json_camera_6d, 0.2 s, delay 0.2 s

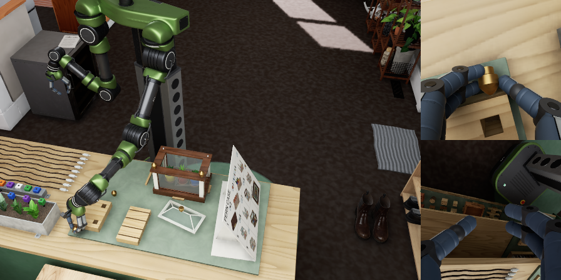R -869 -288 2216, 24 76 61, 95 -30 0, 34, tips 0 -26 145, 12 25 147, -12 25 146. L -606 392 1671, -20 88 42, -84 -38 38, 18, tips 0 17 145, 12 -16 147, -12 -19 147. Base. Camera 2301, 1 -72 -69
{"right": {"position": [-0.869, -0.288, 2.216], "rotation": [-0.186, -0.578, 0.794, 0.953, -0.303, 0.003], "gripper": 0.034, "thumb": [0.000, -0.026, 0.145], "index": [0.012, 0.025, 0.147], "middle": [-0.012, 0.025, 0.146]}, "left": {"position": [-0.606, 0.392, 1.671], "rotation": [-0.495, 0.280, -0.822, -0.844, -0.378, 0.380], "gripper": 0.018, "thumb": [0.000, 0.017, 0.145], "index": [0.012, -0.016, 0.147], "middle": [-0.012, -0.019, 0.147]}, "base": [0.000, 0.000, 0.000]}

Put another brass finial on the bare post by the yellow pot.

{"right": {"position": [-0.869, -0.288, 2.216], "rotation": [-0.186, -0.578, 0.794, 0.953, -0.303, 0.002], "gripper": 0.034, "thumb": [0.000, -0.025, 0.145], "index": [0.012, 0.025, 0.147], "middle": [-0.012, 0.025, 0.146]}, "left": {"position": [-0.606, 0.371, 1.658], "rotation": [-0.474, 0.290, -0.831, -0.859, -0.360, 0.364], "gripper": 0.003, "thumb": [0.000, 0.008, 0.142], "index": [0.012, -0.010, 0.144], "middle": [-0.012, -0.009, 0.144]}, "base": [0.000, 0.000, 0.000]}
